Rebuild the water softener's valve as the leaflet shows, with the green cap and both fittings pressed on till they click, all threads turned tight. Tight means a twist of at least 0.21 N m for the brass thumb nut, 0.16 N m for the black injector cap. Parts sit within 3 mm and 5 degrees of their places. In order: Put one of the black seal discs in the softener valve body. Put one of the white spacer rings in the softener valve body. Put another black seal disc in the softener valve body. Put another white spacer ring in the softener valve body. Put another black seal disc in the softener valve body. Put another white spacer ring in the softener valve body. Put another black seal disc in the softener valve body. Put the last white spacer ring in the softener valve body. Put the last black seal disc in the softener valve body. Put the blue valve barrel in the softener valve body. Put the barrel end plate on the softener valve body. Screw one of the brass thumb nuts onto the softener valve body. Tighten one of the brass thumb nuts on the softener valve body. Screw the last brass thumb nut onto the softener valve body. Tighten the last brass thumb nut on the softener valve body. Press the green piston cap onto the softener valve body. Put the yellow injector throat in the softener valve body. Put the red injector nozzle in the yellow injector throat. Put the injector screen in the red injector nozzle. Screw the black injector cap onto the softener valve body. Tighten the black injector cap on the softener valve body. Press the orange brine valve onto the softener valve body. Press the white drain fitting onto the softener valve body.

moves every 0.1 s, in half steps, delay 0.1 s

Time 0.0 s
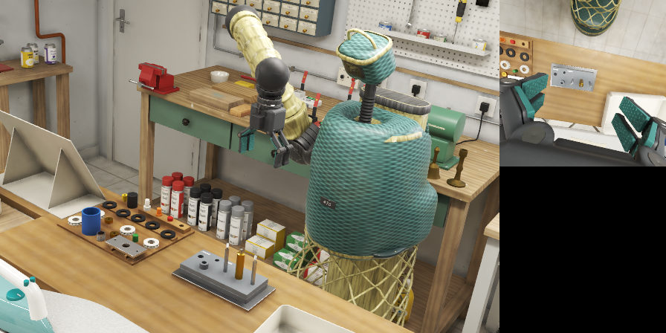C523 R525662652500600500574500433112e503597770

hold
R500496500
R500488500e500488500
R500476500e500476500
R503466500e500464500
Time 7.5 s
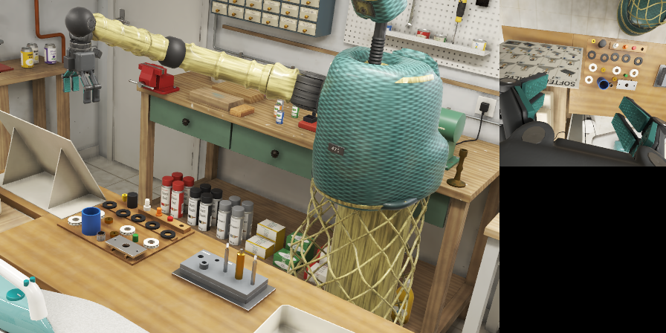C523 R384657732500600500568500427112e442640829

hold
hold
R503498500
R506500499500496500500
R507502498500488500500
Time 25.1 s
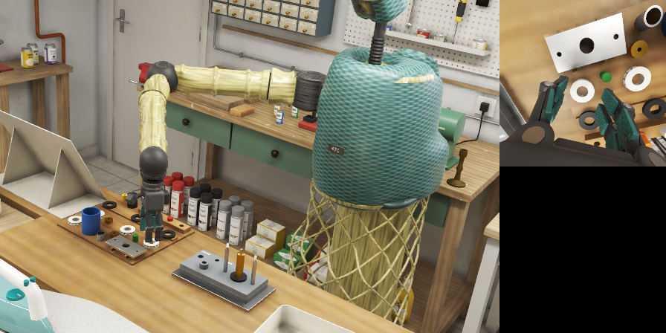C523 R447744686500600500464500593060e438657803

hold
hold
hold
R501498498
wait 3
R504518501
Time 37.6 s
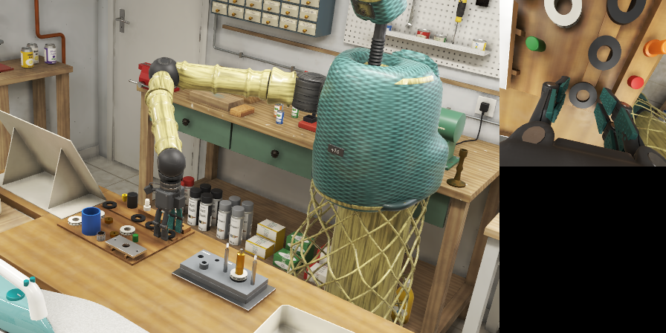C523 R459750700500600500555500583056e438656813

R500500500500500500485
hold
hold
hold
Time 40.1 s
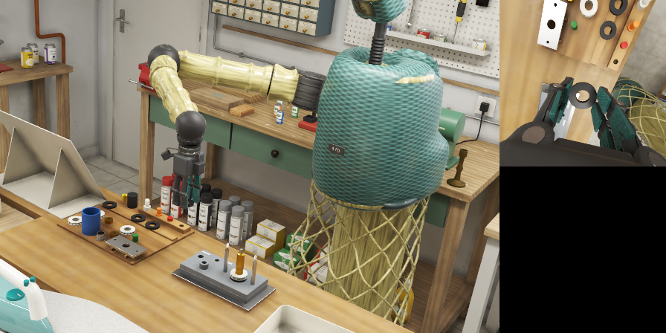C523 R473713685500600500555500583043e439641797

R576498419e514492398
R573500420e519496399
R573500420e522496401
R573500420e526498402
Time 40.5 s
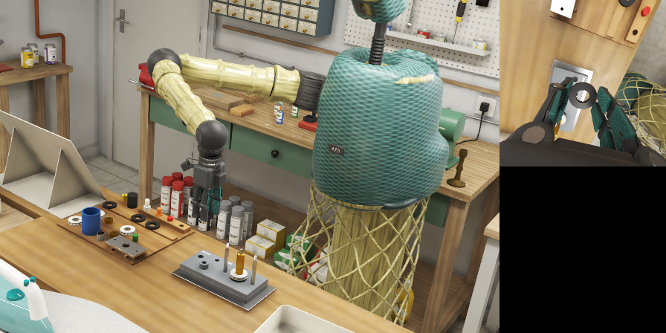C523 R489713668500600500556500583043e442639774

R572502421e531500403
R568504426e533502410
R562506431e532502421
R553512443e530510430
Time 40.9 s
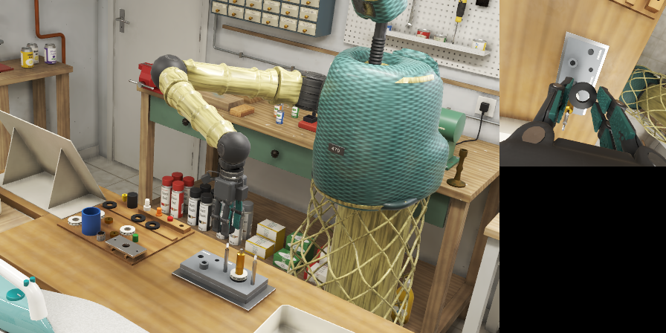C523 R506713648500600501556500583043e449639753

R542516454
R526522472
R511522488
R504514498
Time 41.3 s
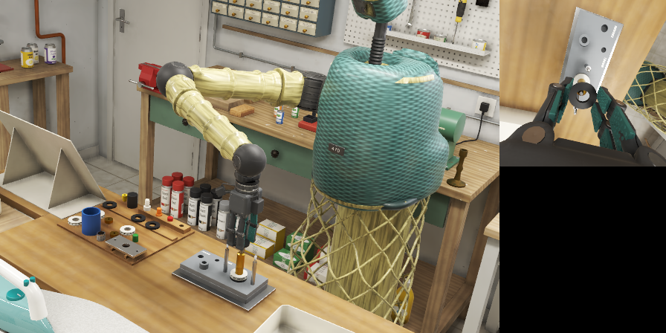C523 R516717638500600501556500583043e455641740

hold
hold
R501514498
R500530500e498518499
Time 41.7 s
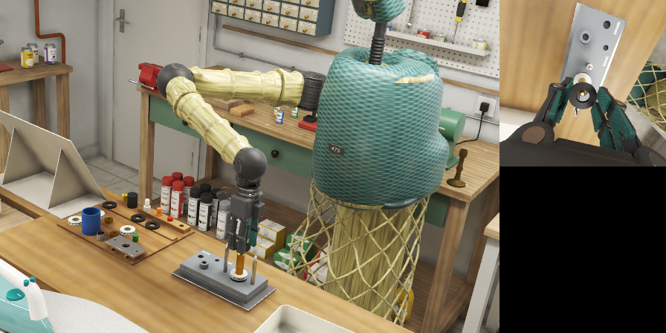C523 R516719638500600500556500583043e455642740

R500534500e497522500
R500532500e498522499
R500542500e500522497
R500552500e500526497
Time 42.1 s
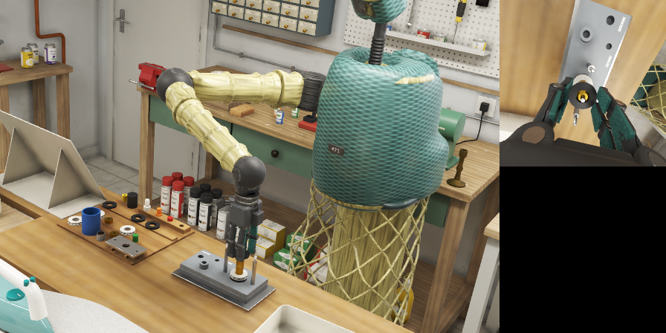C523 R516725638500600500556500583043e455646739

R500554500e500528497
R500546500e500524497
R500532500e502518494
R501522498e497512498
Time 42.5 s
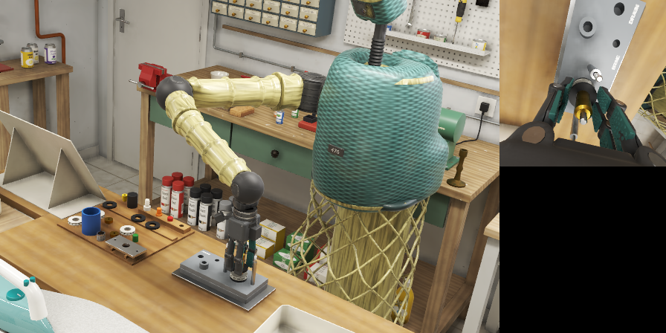C523 R516737638500600500556500583043e455651738

R500512500
R500502500
hold
hold
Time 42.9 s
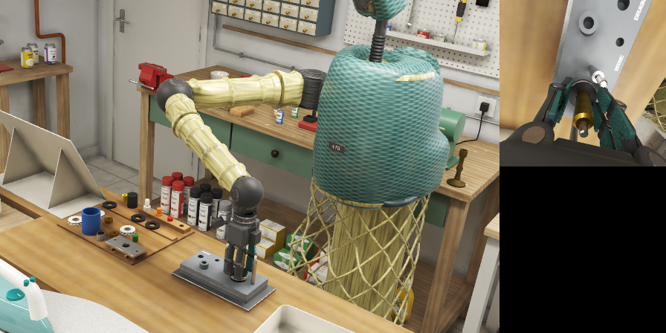C523 R516739638500600500556500583043e455653737

R500502500500500500513
hold
hold
hold
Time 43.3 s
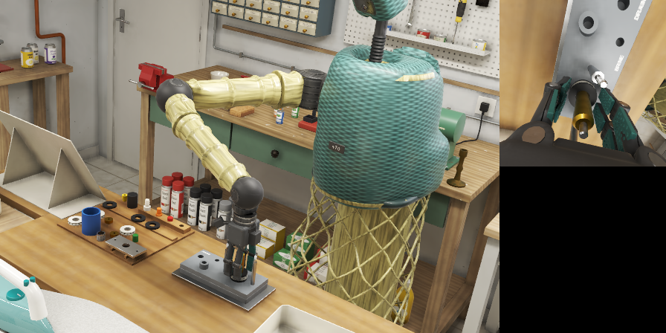C523 R516739638500600500556500583051e455653737

R502494501
R501476498
R501452498e497472508
R500424500e498464506
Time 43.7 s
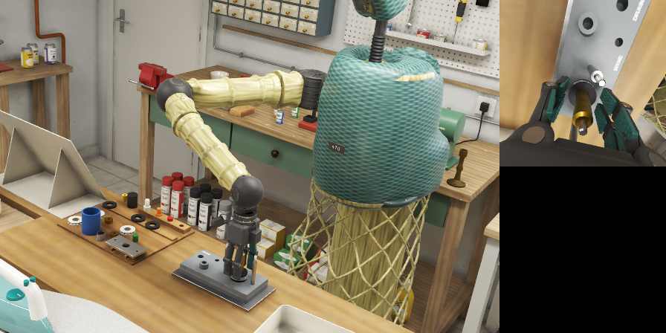C523 R516738638500600500556500583056e455652738

R498408503e496456512
R482410514500496500500e491454526
R463426529500490500500e482466544
R439450544500482500500e471474568
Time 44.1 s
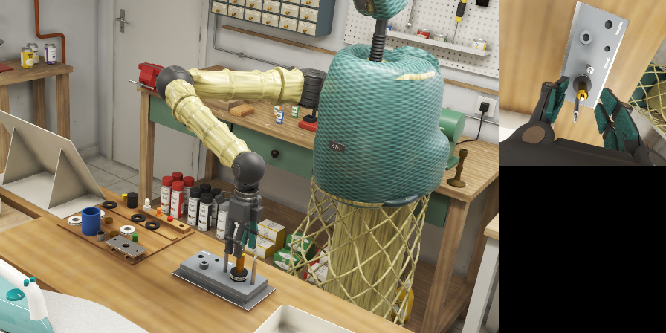C523 R514720639500600500555500583056e454643741

R421478558501476498504e465490583
R413494565501476498500e464502591
R413498565502476501500e468504589
R416500565502476501500e473506585
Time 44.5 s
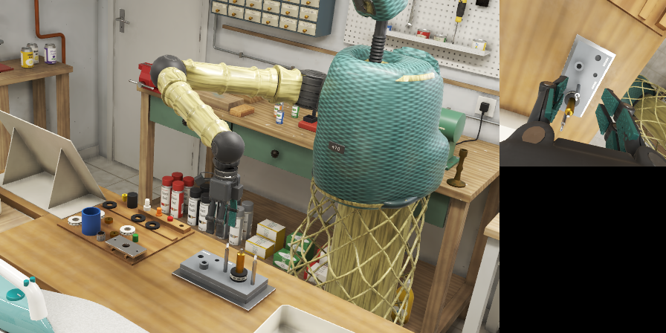C523 R499713651500600499541501591060e446640758

R415498563502476501500e476504588
R415500563502476501500e480504586
R413500565500474500500e484506588
R413500565500474500500e486510588
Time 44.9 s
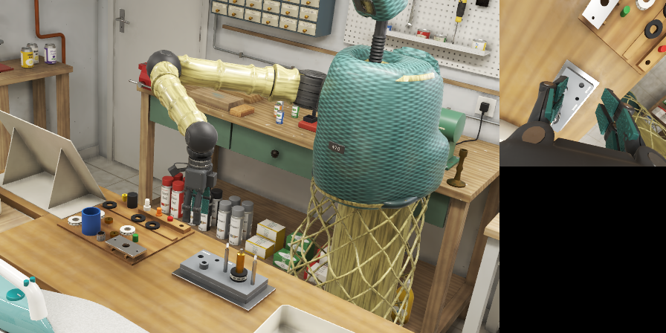C523 R480713665500600500524501597060e441641778

R415500563502476501500e490510583
R415500563502476501500e495502576
R417500563502476501500e497504573
R416500565500476500500e499510574
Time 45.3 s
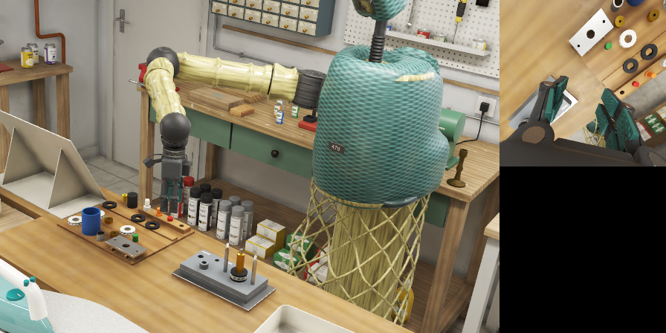C523 R460713679500600499504501600060e439643797

R415506563500476500500e501508571
R417514563502476501500e503512562
R420524560502478501500e504516558
R429544554502480501500e504518548
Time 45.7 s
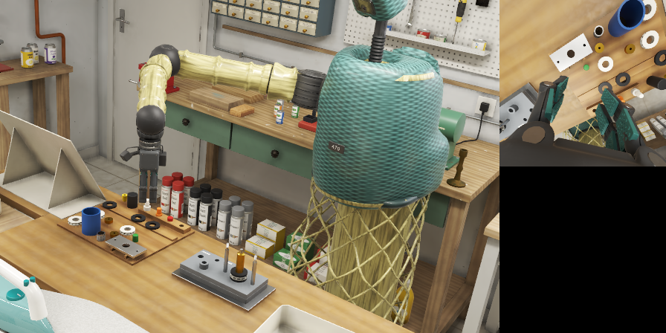C523 R441714693500600499486501599060e439645813

R438562546500482500500e503524535
R459576531500488500500e502528521
R481582516502494501500e499530502
R494574505e498528496
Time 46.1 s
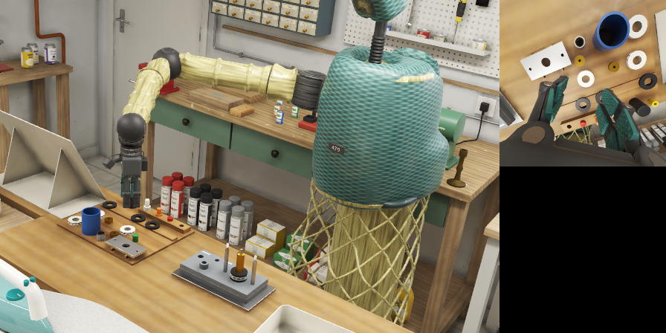C523 R428727703501600500473500596060e439650821

R500564500
R503546500499500502500
R503534500
R503516500
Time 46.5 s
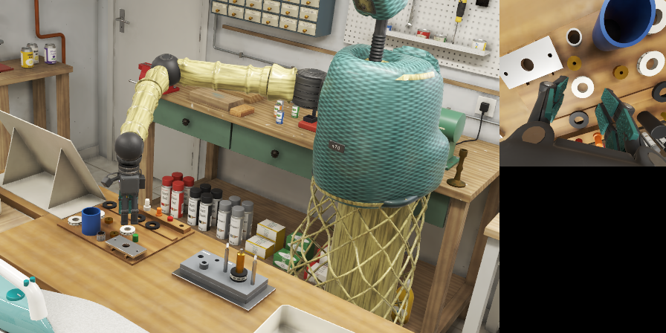C523 R427742703500600500472500596060e439655819

hold
hold
hold
R500518500
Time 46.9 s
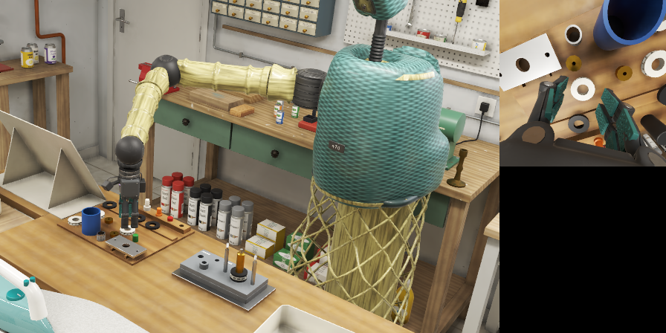C523 R427744703500600500472500596060e439655819

R500536500
R501536498
R501524498
R500512500
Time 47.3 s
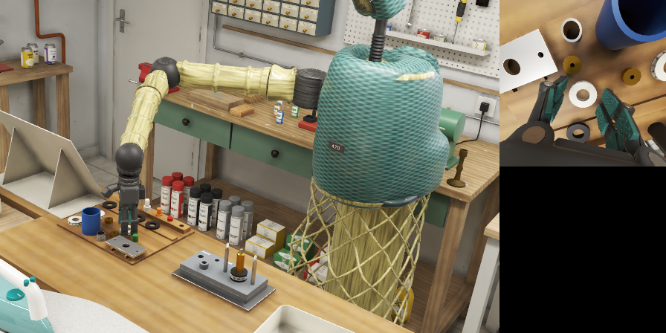C523 R427750703500600500472500596060e439657818

hold
hold
R503500500500500500481
hold
hold
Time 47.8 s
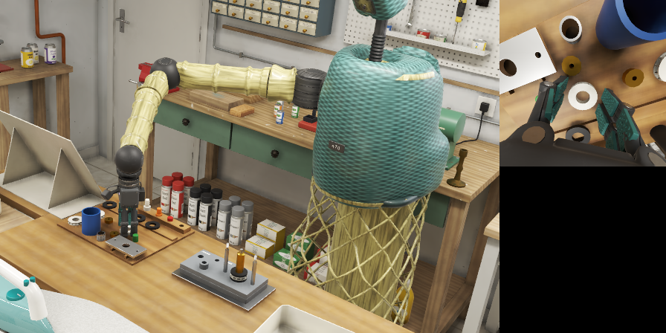C523 R427751703500600500472500596058e439657817

hold
R500496500e500506503
R500482500500500500496e501504506
R500468500
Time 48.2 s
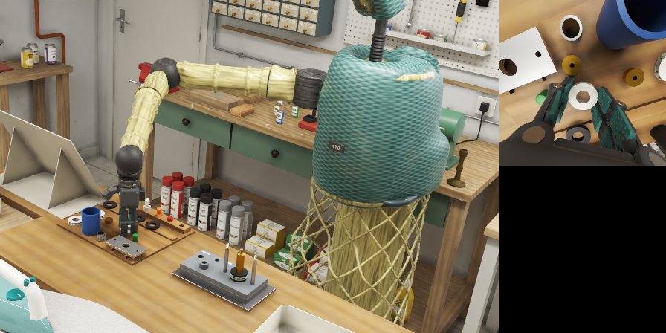C523 R427751703500600500472500596044e439658818

R501464498
R504470498
R501482498
R500492500
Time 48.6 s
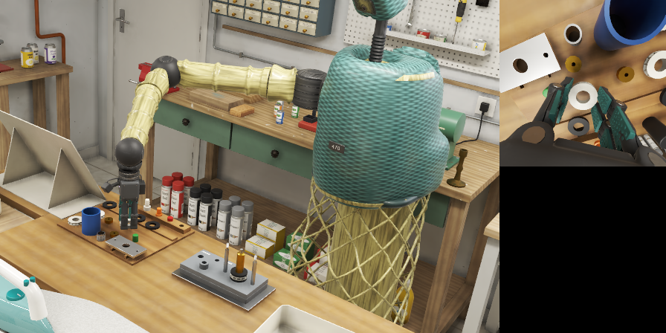C523 R427745703500600500472500596044e439656819

hold
hold
R501474498
R501446498
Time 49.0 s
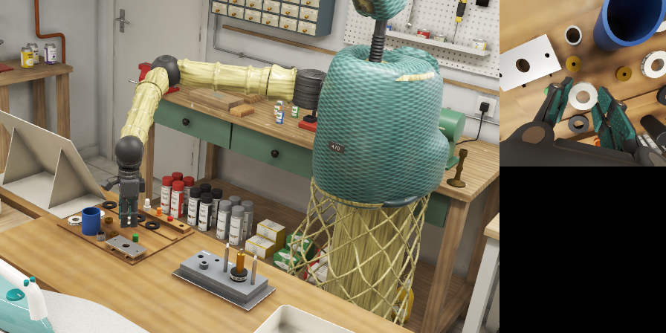C523 R427744703500600500472500596044e439656819

R504420498e502478511
R509404494500502500500e502472507
R524404481500508500500e500468493
R545412467501514498500e498470479
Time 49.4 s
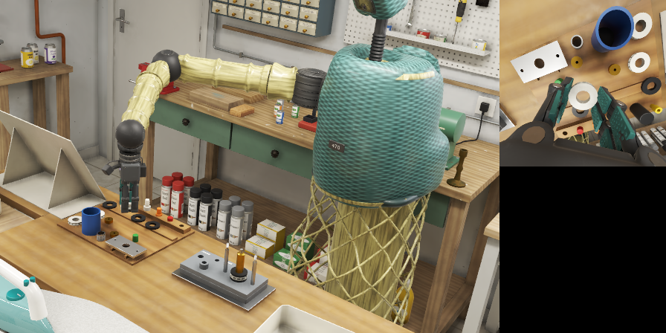C523 R427728703500600499472501596044e439650821

R566434449501518498500e497468455
R581460439502522501500e495480444
R587478435502524501500e495490434
R589492435500524500500e497490428
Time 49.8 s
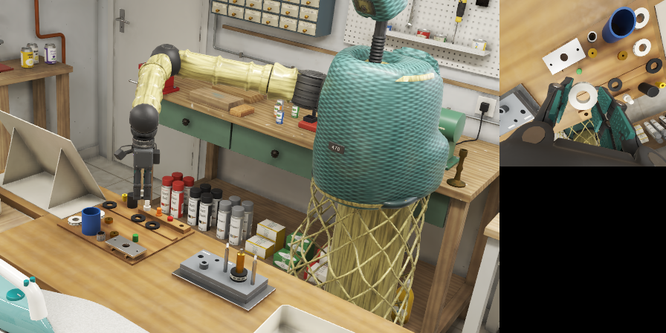C523 R441714693500600500486500599044e439645813

R591500433498526499500e499492424
R592498432498526499500e502492421
R591498433498524499500e505490416
R591500433500524500500e508494413
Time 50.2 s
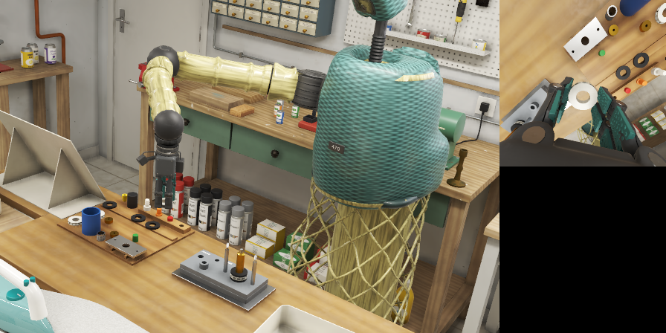C523 R460712679500600500505500600044e439642796

R588500434500526500500e511494413
R589500432498526499500e515494411
R591498433498524499500e518494413
R591498436498524499500e522496411
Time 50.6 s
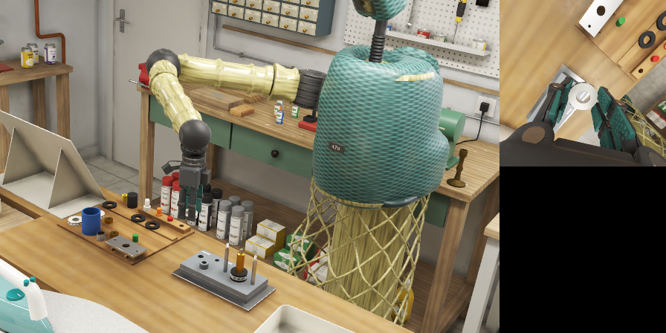C523 R480713664500600500524500597044e441641777

R589500435500526500500e526496409
R587502435500524500500e529496412
R584506438498522499500e532500414
R579506442497522500500e533502420
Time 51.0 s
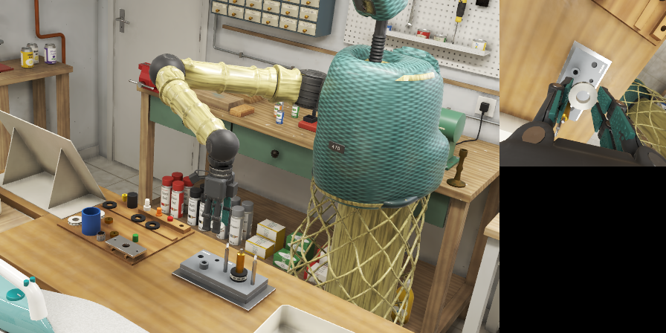C523 R499713650500600501542499591044e447640757

R566510452499520502500e529502435
R552516461500514500500e525508446
R532520477498508499500
R516522489498504499500
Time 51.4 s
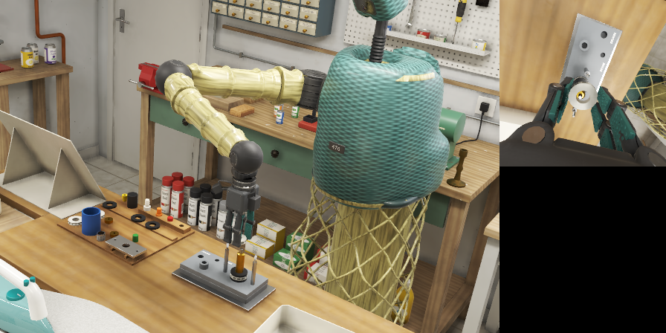C523 R514715639500600501554500584044e454640741

R507516498
hold
hold
hold
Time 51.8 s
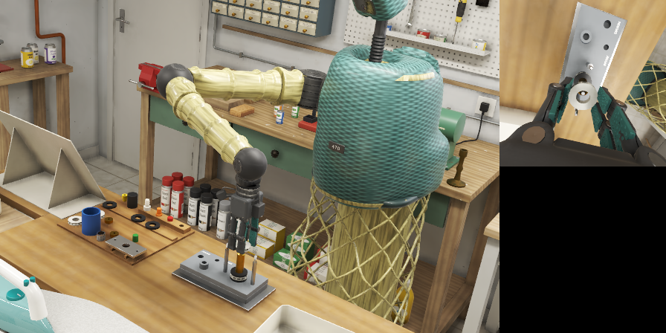C523 R516719638500600500556500583044e455642739

hold
hold
R500500500
hold
R499500502
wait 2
